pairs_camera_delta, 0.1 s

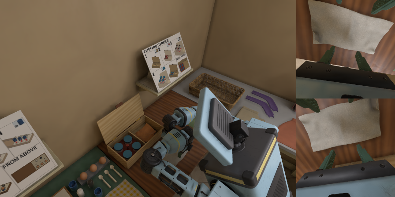R 140 308 1302, 3 78 62, -66 48 -57, 67. L 230 359 1242, -5 73 68, 66 -49 57, 65. Base. Camera 1141, 0 -76 -65

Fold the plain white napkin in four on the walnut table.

R: position x=+4 y=+10 z=+4 rotation rx=+0.0 ry=+0.2 rz=-0.2 | L: position x=+0 y=+7 z=+7 rotation rx=-0.6 ry=+0.3 rz=-0.4 grip=+1 | base forward=+0 left=+0 turn_left=+0.0
